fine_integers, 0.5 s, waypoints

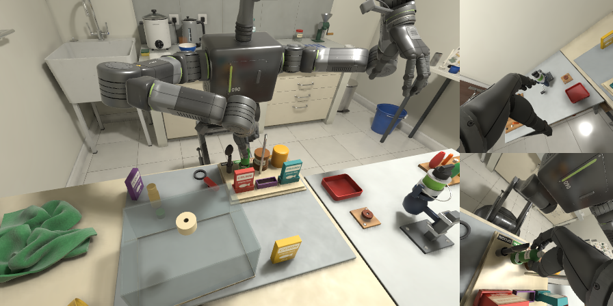R 382 -102 107, 7 24 -97, -95 31 1, 21, tips 15 27 124, 24 64 125, 6 64 125, -10 42 56, -22 41 51. L 465 274 327, 0 0 -100, -100 0 0, 96, tips 15 12 123, 21 -106 124, 4 -106 125, -13 -107 122, -28 -104 102. Base. Camera 887 -328 550, -73 25 -64, 31 95 2
38177,-10200,10656,-17280,23746,2264,2148,1506,2743,12426,2441,6408,12539,613,6373,12510,-1001,4225,5617,-2168,4139,5107,46494,27400,32658,22216,-22203,35,9600,1509,1202,12308,2108,-10565,12424,400,-10619,12530,-1253,-10691,12154,-2812,-10437,10222,0,0,0

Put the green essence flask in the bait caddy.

38388,-10363,9729,-17380,23932,2287,701,1699,4473,11929,2252,5482,12258,608,5595,12225,-1012,4247,5582,-2103,4063,5169,46536,27410,32625,22217,-22201,24,9600,1509,1201,12308,2108,-10566,12423,399,-10619,12530,-1253,-10691,12154,-2812,-10437,10222,2,3,1
